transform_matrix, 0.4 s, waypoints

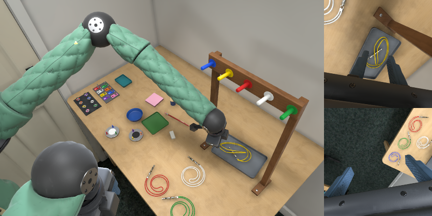R 641 9 508, 0 0 -100, 0 100 0, 110. L 884 475 131, 16 25 -95, 27 92 29, 40. Camera 838 -121 1024, -19 63 -75, 98 17 -11
right matrix: -1.000 0.001 -0.002 0.641 0.001 1.000 -0.002 0.009 0.002 -0.002 -1.000 0.508; gripper: 0.110
left matrix: -0.951 0.266 0.158 0.884 0.299 0.919 0.255 0.475 -0.077 0.289 -0.954 0.131; gripper: 0.040

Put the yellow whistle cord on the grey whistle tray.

right matrix: -1.000 0.000 -0.001 0.642 0.000 1.000 -0.001 0.009 0.001 -0.001 -1.000 0.507
left matrix: -0.952 0.266 0.153 0.877 0.298 0.920 0.255 0.467 -0.073 0.288 -0.955 0.153
